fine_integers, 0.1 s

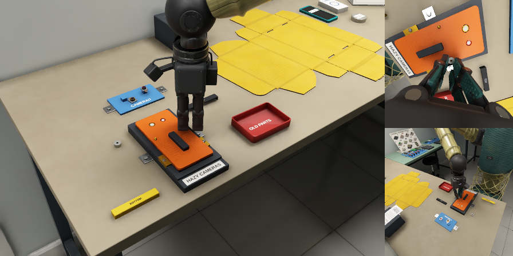R 739 35 50, 0 -1 -100, 87 -49 0, 13. Base. Camera 205 328 536, 67 -37 -64, -48 -88 1
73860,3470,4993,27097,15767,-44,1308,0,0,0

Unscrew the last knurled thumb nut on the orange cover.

74604,3362,4969,22813,21499,-26,897,0,1,-3
